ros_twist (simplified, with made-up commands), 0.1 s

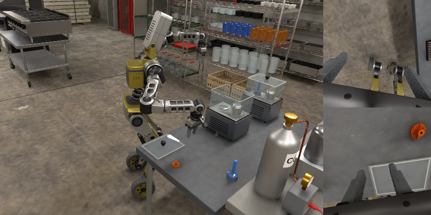R 202 -526 158, -6 13 -99, -86 -51 -1, 45. L 513 206 380, 0 0 -100, 0 -100 0, 110. Base. Camera -296 -1702 998, 22 86 -47, 97 -23 4

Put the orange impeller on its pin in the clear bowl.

right_twist: {linear: {x: -0.158, y: -0.112, z: -0.130}, angular: {x: 0.09, y: 0.06, z: 0.04}}
right_gripper: {position: 0.045}
left_twist: {linear: {x: 0.000, y: 0.000, z: 0.000}, angular: {x: 0.00, y: 0.00, z: 0.00}}
left_gripper: {position: 0.110}
cmd_vel: {linear: {x: 0.000, y: 0.000}, angular: {z: 0.00}}
